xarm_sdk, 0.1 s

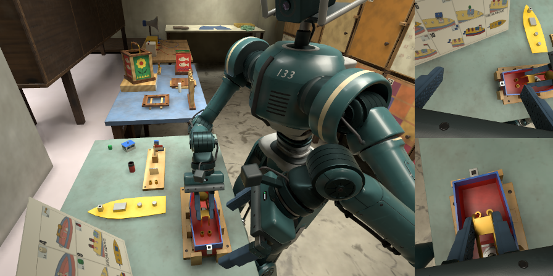R 372 118 897, 15 46 -87, 96 -29 2, 26. L 400 295 1071, 51 -35 -78, -57 -82 0, 110. Base. Camera 556 514 1441, -36 -76 -54, -91 41 2
right.set_servo_cartesian([371.6, 118.2, 897.0, 179.0, -29.0, 73.6])
right.set_gripper_position(199)
left.set_servo_cartesian([400.5, 295.2, 1070.6, -179.9, -38.4, -34.7])
left.set_gripper_position(850)
base.move(0.0, 0.0, 0.0)

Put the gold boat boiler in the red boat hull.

right.set_servo_cartesian([370.5, 121.6, 893.0, 179.1, -29.2, 73.6])
right.set_gripper_position(3)
left.set_servo_cartesian([400.5, 295.0, 1070.7, -179.9, -38.4, -34.7])
base.move(-0.2, -0.1, 0.0)
